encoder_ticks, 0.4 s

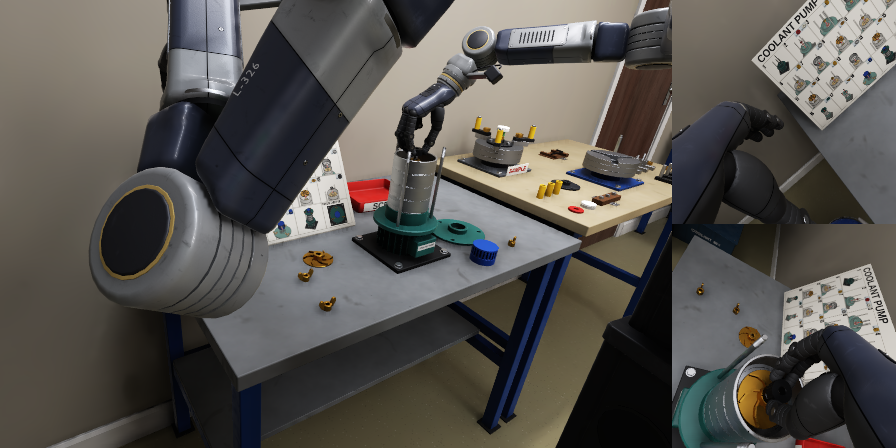R joints 43 77 -96 75 111 -58 -61, 522 -130 249, 0 0 -100, 14 99 0, 17, tips 15 31 124, 25 62 125, 6 64 125, -11 43 56, -22 42 51. L joints 92 41 -67 127 47 -94 8, 383 329 336, 0 0 -100, -100 0 0, 96, tips 15 12 123, 21 -106 124, 4 -106 125, -13 -107 122, -28 -104 102. Torso joints 708. Base. Camera -222 424 491, 80 -40 -43, -41 -91 8
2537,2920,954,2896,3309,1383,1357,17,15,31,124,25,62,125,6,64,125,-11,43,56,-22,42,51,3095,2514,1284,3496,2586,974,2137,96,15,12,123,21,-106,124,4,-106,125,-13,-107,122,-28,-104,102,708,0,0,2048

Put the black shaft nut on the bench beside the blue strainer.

2569,2954,977,2950,3310,1363,1405,2,17,56,115,22,49,120,6,51,119,-11,43,56,-21,42,51,3096,2514,1284,3497,2586,973,2137,96,15,12,123,21,-106,124,4,-106,125,-13,-107,122,-28,-104,102,708,0,0,2048
